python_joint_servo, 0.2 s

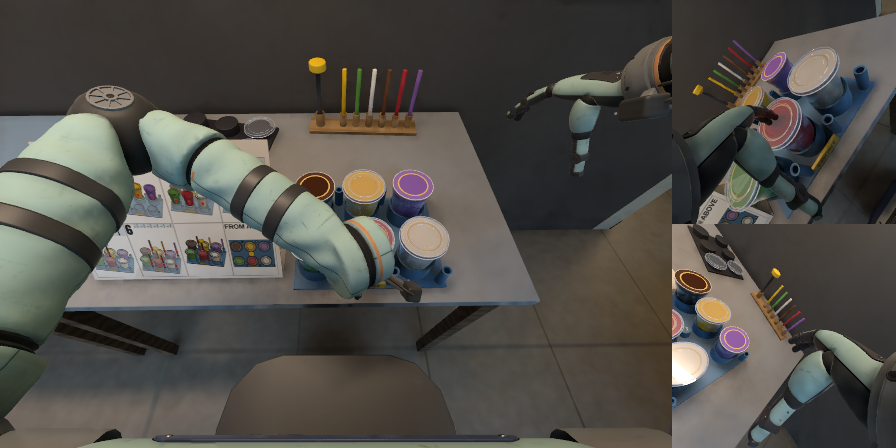R joints 57 98 -32 128 110 -79 61, 418 -289 327, 0 0 -100, 97 25 0, 81, tips 9 -24 96, 19 102 98, 3 101 103. L joints 92 23 -90 124 81 -105 144, 323 -53 133, -7 2 -100, -97 25 7, 81, tips 13 24 95, 18 -102 96, 3 -104 96. Torso joints 288. Base. Head 0 52. Camera 106 -2 584, 56 0 -83, 0 -100 0
right.servo_j([0.987, 1.704, -0.554, 2.233, 1.923, -1.386, 1.072])
right.gripper.move(0.081)
right.move_thumb(0.009, -0.024, 0.096)
right.move_index(0.019, 0.102, 0.098)
right.move_middle(0.003, 0.101, 0.103)
left.servo_j([1.603, 0.407, -1.572, 2.163, 1.406, -1.830, 2.508])
left.gripper.move(0.081)
left.move_thumb(0.013, 0.024, 0.095)
left.move_index(0.018, -0.102, 0.096)
left.move_middle(0.003, -0.104, 0.096)
torso.move(0.288)
base.move(0.000, 0.000, 0.000)
head.move(0.000, 0.900)

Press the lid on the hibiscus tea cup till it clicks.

right.servo_j([0.988, 1.703, -0.554, 2.232, 1.924, -1.387, 1.071])
right.move_thumb(0.012, -0.018, 0.099)
right.move_index(0.017, 0.097, 0.100)
right.move_middle(0.003, 0.097, 0.101)
left.servo_j([1.625, 0.419, -1.558, 2.175, 1.435, -1.832, 2.507])
left.move_middle(0.003, -0.103, 0.097)
